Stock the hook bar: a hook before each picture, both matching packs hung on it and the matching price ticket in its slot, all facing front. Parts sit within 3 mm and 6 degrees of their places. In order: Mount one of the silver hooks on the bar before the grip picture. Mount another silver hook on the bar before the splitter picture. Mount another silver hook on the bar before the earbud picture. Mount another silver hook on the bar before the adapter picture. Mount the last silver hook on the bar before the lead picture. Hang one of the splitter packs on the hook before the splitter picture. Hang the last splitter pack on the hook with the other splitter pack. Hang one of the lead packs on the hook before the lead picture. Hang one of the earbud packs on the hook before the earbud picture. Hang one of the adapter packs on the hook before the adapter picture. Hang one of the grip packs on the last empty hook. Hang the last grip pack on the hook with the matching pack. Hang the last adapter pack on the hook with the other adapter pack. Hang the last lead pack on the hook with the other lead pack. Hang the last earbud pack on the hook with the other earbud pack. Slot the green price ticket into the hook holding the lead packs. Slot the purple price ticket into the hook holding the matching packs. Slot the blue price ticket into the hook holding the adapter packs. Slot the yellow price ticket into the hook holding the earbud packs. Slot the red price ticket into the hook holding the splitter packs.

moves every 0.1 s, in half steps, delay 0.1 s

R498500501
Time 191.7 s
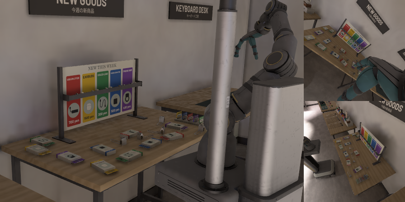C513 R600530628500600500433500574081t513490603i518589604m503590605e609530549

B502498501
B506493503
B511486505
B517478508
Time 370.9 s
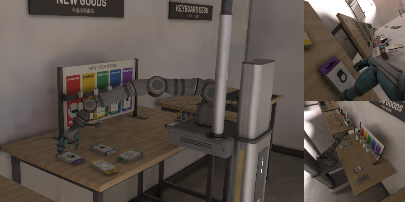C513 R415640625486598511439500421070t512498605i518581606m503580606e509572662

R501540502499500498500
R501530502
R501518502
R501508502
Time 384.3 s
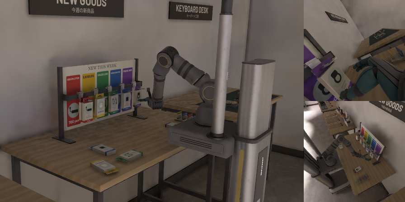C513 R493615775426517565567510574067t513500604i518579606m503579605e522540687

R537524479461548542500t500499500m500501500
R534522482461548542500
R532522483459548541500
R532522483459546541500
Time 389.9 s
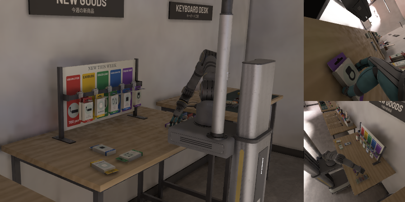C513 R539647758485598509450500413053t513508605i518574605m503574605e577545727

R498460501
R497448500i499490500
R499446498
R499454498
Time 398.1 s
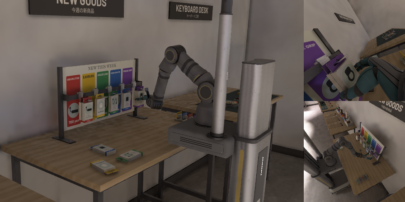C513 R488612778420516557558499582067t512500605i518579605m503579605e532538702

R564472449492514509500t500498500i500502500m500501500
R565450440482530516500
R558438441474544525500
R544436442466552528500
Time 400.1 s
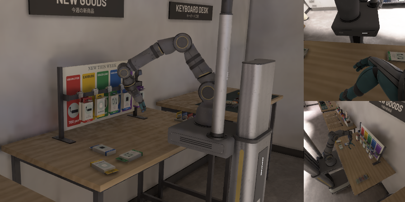C513 R488605704512567574545563436071t512498605i518581605m503580605e538522682

R424548384460560523500
R422546388461562525500
R422546394461562525500
R422546398461562525500
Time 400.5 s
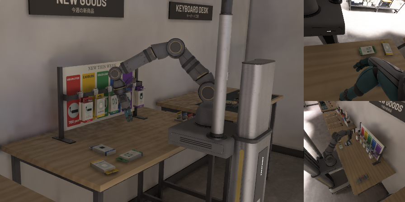C513 R476613683524583551511550414071t512498605i518581605m503580605e531529685

R425544404460562523500
R426542413460562523500
R428542419460562523500
R430546428463562523500
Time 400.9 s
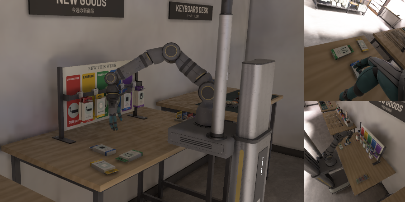C513 R463621666526594522473529408071t512498605i518581605m503580605e526535687

R434550432464560522500
R443556445469552519500
R456560458474542515500
R471558475483528511500
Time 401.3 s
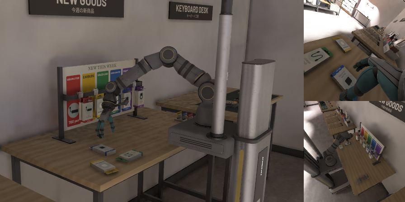C513 R452630655518598496443507418071t512498605i518581605m503580605e523540690

R483550485490516507500
R492532493
hold
R498504501498502501500
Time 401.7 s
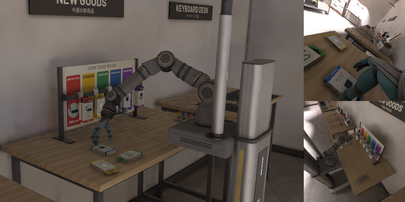C513 R449638651513598489435500424071t512498605i518581605m503580605e520546692

hold
hold
hold
hold
R501508502
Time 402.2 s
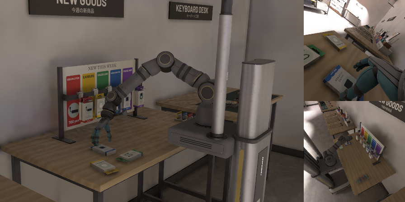C513 R449638651513598488435500424071t512498605i518581605m503580605e520547693

R501518502
R501532502
R501542502
R501540502
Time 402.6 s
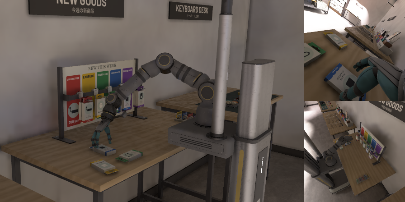C513 R449642652513598488435500424071t512498605i518581605m503580605e519548693

R500532500
R500518500
hold
R501502502
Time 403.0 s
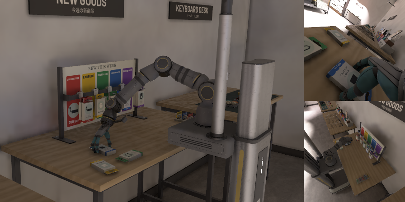C513 R449647651513598488435500424071t512498605i518581605m503580605e518553693

Rt500502500i500498500m500497500
Rt500505500i500496500m500495500
Ri500496500
Rt500504500i500496500m500495500
Rt500504500i500496500m500495500
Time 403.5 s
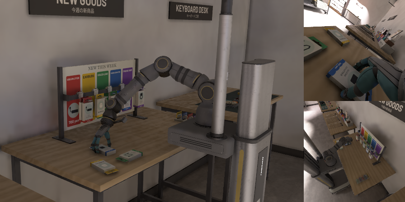C513 R449647651513598488435500424062t512502605i518577605m503576605e517553694

Rt500504500i500496500m500495500
Rt500504500i500496500m500495500
Rt500499500i500496500m501500500
Rt500501500i501500500
Rt500507500i500497500m500498500
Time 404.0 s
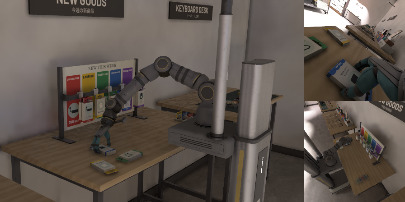C513 R449647651513598488435500424056t512504605i518572605m503573605e517553694

Rt501514500i500494500m500496500
Rt501516499i499491499m500494499
R501498502
R501490502t501515498i500490499m500493499
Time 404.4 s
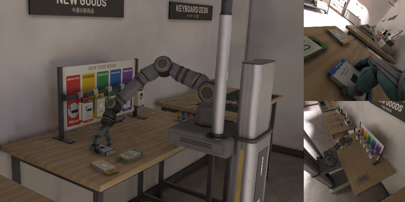C513 R449647651513598488435500424054t513506605i518572605m504573605e517553694

R501476502t501515499
R501458502i500490500
R501446502
R501446502
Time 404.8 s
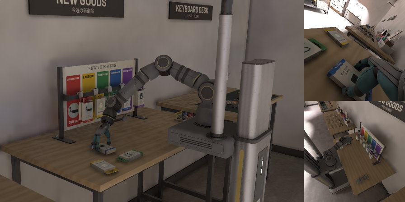C513 R449645651513598488435500424053t513506604i518571605m504572605e518551693

R500454503
R501470502
hold
hold
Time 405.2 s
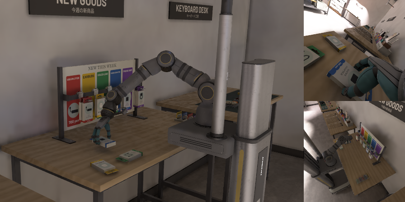C513 R449636652513598488435500424053t513506605i518571605m504572605e521546693

hold
hold
R502480503
R507460510501502502500
R519444535512506503500
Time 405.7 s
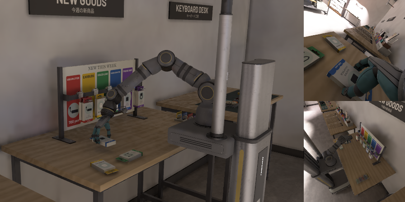C513 R449635652513598488435500424053t513506605i518571605m504572605e521545692

R531444567526512508500
R539462598542516513500
R542482619556518518500
R544496630563516523500
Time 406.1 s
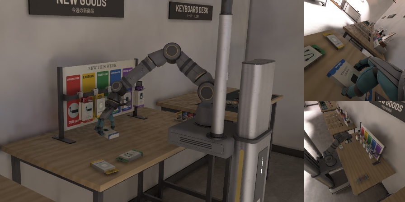C513 R453627661509600500430506428053t513506605i518571605m504572605e529534691

R545500639566514528500
R552498644566510530500
R556496646564504532500
R561492647560498532500
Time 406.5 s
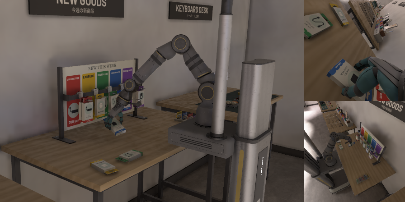C513 R460627685496593536422520440053t513506605i518571605m504572605e538524684

R563488648558494534500
R567484650555488536500
R567480648553482537500
R568476642547476539500
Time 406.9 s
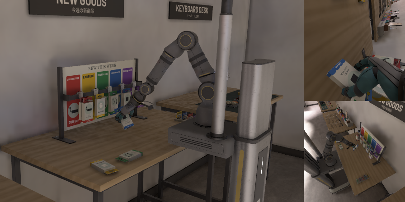C513 R470624710478573564419524446053t513506605i518571605m504572605e545519683

R565472632541470541500
R560470618532464546500
R550468602526460548500
R538470579516456548500e518538589
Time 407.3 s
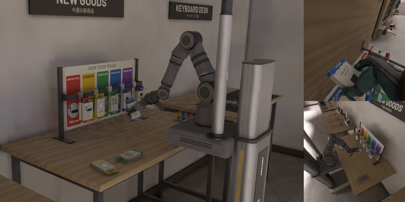C513 R480619734452547575423520439053t513506605i518571605m504572605e550520693

R526472561510458546500
R508476547502464536500
R491480542499472528500
R477486535498482517500
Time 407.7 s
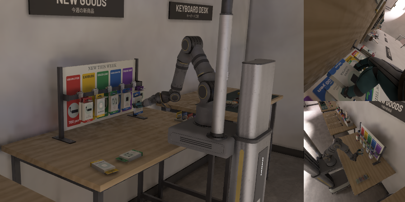C513 R485614745426525563436506423053t513506605i518571605m504572605e552527706

R472492529498490511500
R477496520
hold
hold
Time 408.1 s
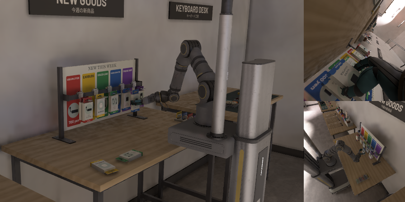C513 R481612750420519556443500418053t513506605i518571605m504572605e551532712

hold
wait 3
R495498504
R489498506501500502500
R486498508
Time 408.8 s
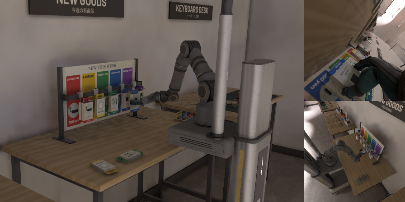C513 R480612751420519556443500418053t513506605i518571605m504572605e551532712

R486500508
R487500510
R486502511
R482502513
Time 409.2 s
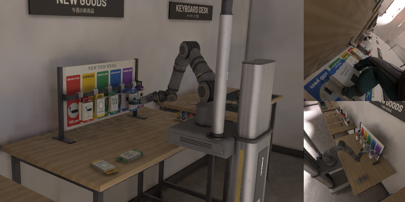C513 R478612752419518556443500418053t513506605i518571605m504572605e550533712

R480502513
R478502517
R478500517
R479500516
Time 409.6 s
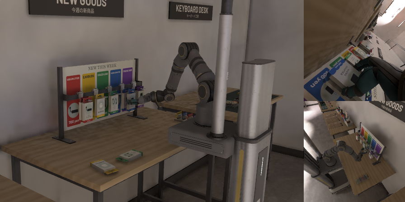C513 R475612754419518556443500418053t513506605i518571605m504572605e548535713

R484498512
R490502507
hold
hold
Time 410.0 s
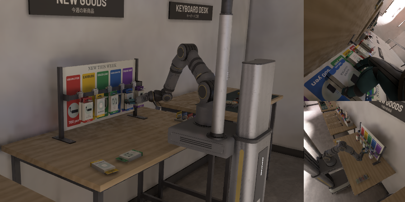C513 R472612757419518556443500418053t513506605i518571605m504572605e547536714

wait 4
Rt500508500i500495500m500497500
Rt501500500i500499500m500499500
Rt500499500i500501500m500501500
Rt500499500i500502500m500502500
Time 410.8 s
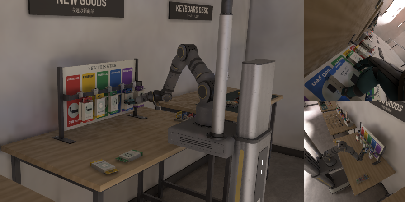C513 R471612757419518556443500418054t513505605i518572605m504572605e547536714

Rt500499500i500503500m500503500
Rt500498500i500503500m500503500
Rt500495500i500505500m500505500
Rt500496500
hold
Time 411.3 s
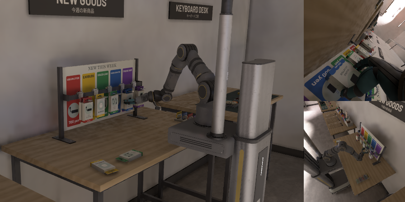C513 R471612757419518556443500418062t513502605i518576606m504576605e547536714

hold
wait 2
R513500490
R529500478
R540502457492500496500
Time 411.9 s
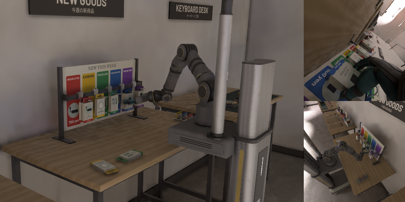C513 R472612756419518556443500418067t513499605i518578606m504579605e547536714

R541506439480500490500t500499500i500502500m500502500
R525510423463498481500
R505516414451498472500
R487518410443500465500
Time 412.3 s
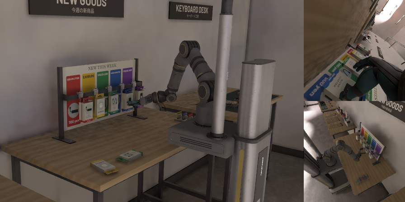C513 R478614747421527554443495418069t513498604i518580606m504580605e550531711

R478520409440502460500
R477518407440506458500
R477518404443510455500
R478516396448514454500
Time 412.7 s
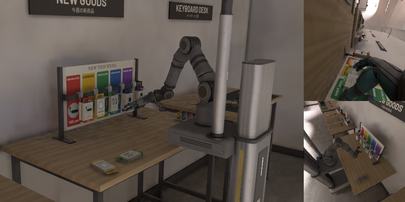C513 R476618731430560540439480423070t513498604i518580606m504580605e549526703

R481514389449518453500
R485514378452524451500
R488514371457528450500
R493514365463534448500
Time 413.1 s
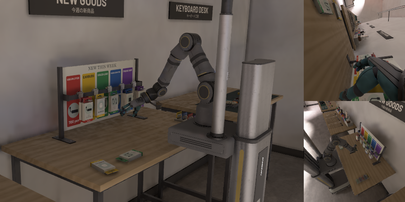C513 R473622712453585523426477436070t513498604i518580606m504580605e548522695

R495512361468540449500
R498510358475546451500
R501510356480552455500
R505512358487558460500
